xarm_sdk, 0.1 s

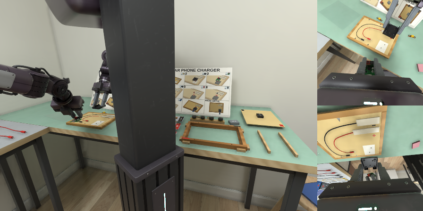R 423 -55 111, -29 50 -82, -87 -50 0, 43. L 360 73 100, 52 -34 -78, -57 -82 -2, 21. Base. Camera -423 214 356, 74 -60 -31, -64 -77 -4
right.set_servo_cartesian([422.6, -54.6, 110.7, 179.9, 35.0, -60.2])
right.set_gripper_position(333)
left.set_servo_cartesian([360.0, 72.8, 100.0, -178.8, -38.3, -35.3])
left.set_gripper_position(164)
base.move(0.0, 0.0, 0.0)

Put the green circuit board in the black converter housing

right.set_servo_cartesian([421.3, -51.7, 94.0, 179.9, 35.0, -60.2])
right.set_gripper_position(258)
left.set_servo_cartesian([359.8, 72.4, 100.1, -178.8, -38.3, -35.4])
left.set_gripper_position(0)
base.move(0.0, 0.2, 0.0)
